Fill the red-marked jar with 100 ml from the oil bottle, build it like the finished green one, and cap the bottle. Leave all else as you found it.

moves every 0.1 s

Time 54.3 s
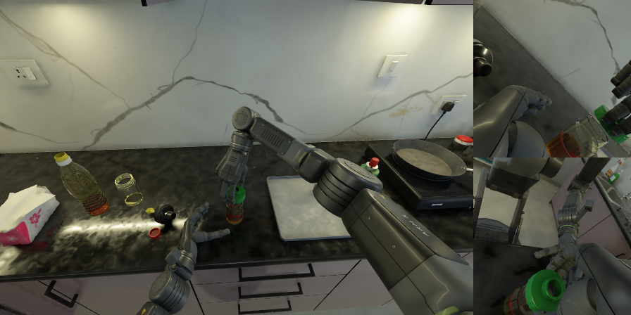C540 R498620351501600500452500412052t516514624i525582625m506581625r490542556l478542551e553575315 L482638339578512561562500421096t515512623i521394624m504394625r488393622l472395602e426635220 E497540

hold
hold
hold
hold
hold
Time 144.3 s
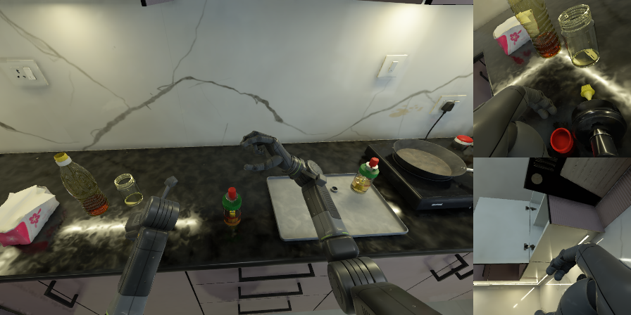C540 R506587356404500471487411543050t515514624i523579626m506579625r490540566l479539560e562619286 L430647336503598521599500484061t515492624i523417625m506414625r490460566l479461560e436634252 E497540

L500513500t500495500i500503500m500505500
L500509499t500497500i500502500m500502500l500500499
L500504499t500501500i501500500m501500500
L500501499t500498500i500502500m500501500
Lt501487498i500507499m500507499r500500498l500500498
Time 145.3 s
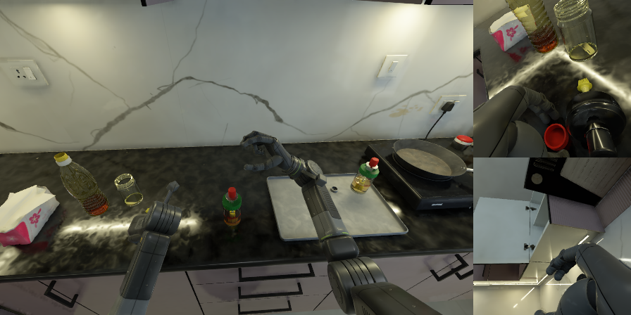C540 R506587356404500471487411543050t515514624i523579626m506579625r490540566l479539560e562619287 L430652336503598521599500484041t515481624i524426626m506423625r490460566l478461560e436635250 E497540

Lt500496500i500506500m500505500
Lt500496500m500505500
Li500506500
Lt500496500i500506500m500505500
Lt500496500i500506500m500505500
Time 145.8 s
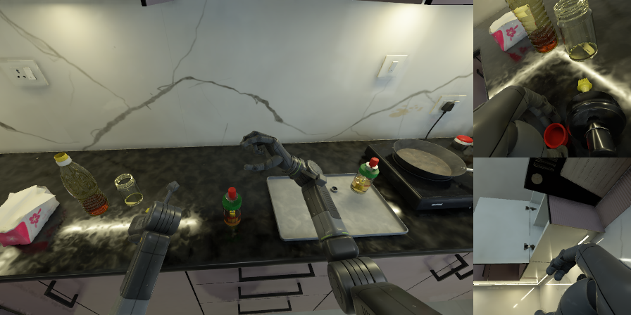C540 R506587356404500471487411543050t515514624i523579626m506579625r490540566l479539560e562619286 L430652336503598521599500484030t515477624i524433626m506430625r490460566l478461560e436635250 E497540

Lt500501500i500501499
Li500500499m500502500
Lt500493498i499505498l501500499
Lt501485497i499508499m500503499r500500497l501500497
Lt501485497i499509499m500504499
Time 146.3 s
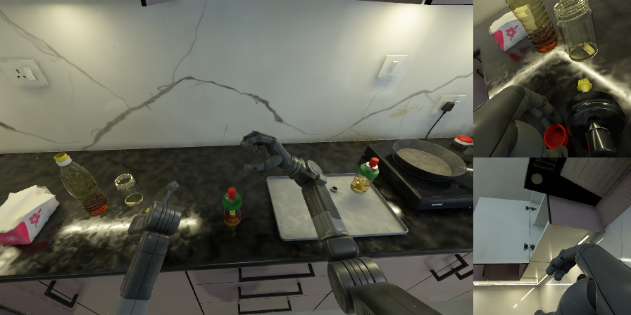C540 R506587356404500471487411543050t515514624i523579626m506579625r490540566l479539560e562619286 L430652336503598521599500484028t515477624i524435625m506432625r490460565l479461559e436635250 E497540

L500499499i499508498m500505498r500500497
L500492498i499509497r500500497l501500497
L500481497r500500497
L501467496501501499500t502486497e497497511
L503457495501501497500t502485497r500500497l500500498e497495516
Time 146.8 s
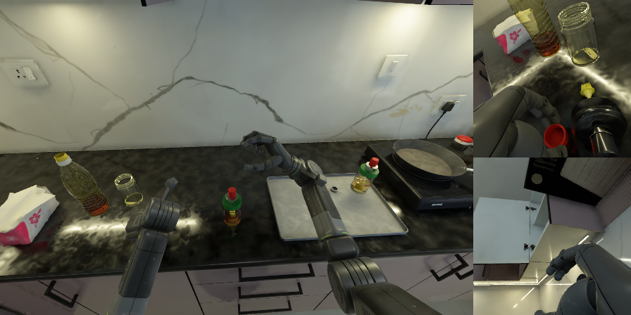C540 R506587356404500471487411543050t515514624i523579626m506579625r490540566l479539560e563619286 L431646335503598521599500484027t515476624i524436625m506433625r490460561l479461555e436634252 E497540

L510450496505502490500l500500498e511495517
L518448500510504481500t502483496i498509498m500506498r500499497e533496516
L525453503513505475500l500499498e540496513
L528460506515506472500i498510497e528495512
L529465507516506471500r499499499e510496509
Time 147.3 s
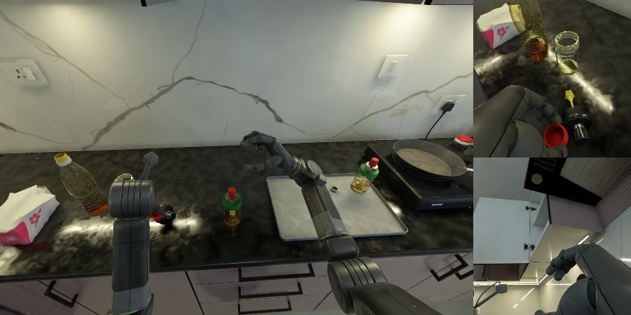C540 R506587356404500471487411543050t515514624i523579626m506579625r490540566l479539560e562619286 L441623336535587535593473475027t515476624i524435626m506432625r491459557l479460552e447632260 E497540

R499499499 L528468508516507471500r499499499l500499499e497499505
L529468508516507471500t503482496e492500502
L529469508516506470500r500499499e490501498
L530469508516506470500e490503494
L531469508516507470500e489504490
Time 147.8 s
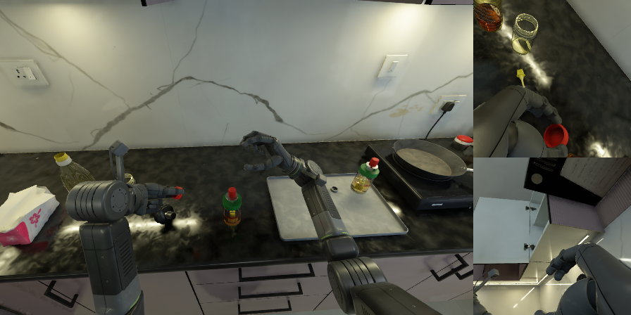C540 R506587356404500471487411543050t515514624i523579626m506579625r490540566l479539560e563619286 L457606341573549548568442455026t515476625i524435626m506432625r490458556l478459551e444632260 E497540

L531470509516507470500e487505487
L531471509515506470500e485505485
L528475508514506473500e485505485
L525478507512505477500e486503487
L520483505510504482500e486502490
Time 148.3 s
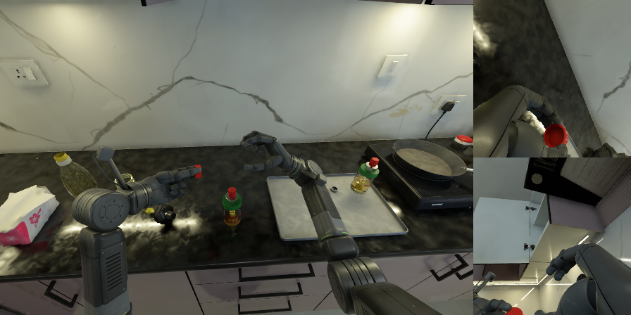C540 R506587356404500471487411543050t515514624i523579626m506579625r490540566l479539560e562619287 L472591345589499545532432434026t515476625i524435626m506432625r490458556l478459551e438633255 E497540

L515487504507503486500e487501493
L508493502504502492500e490501495
L504496500e495500498
L501499499501500499500e499500499
hold
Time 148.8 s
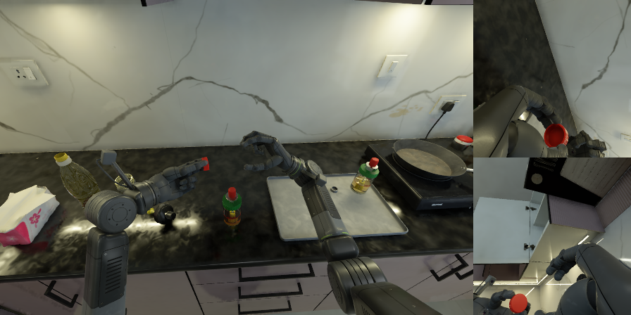C540 R506587356404500471487411543050t515514624i523579626m506579625r490540566l479539560e562619286 L476587347590485541521433429026t515476625i524435626m506432625r490458556l478459551e434634253 E497540

hold
R491498496
R481499493
R470499489
R466499488
